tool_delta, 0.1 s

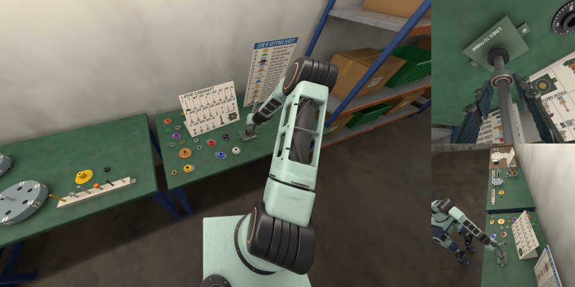R 238 688 716, 2 82 57, -100 1 3, 41. Base. Camera 803, 0 78 63, 100 0 0

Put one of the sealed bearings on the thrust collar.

R519502525500500500491 B500500500
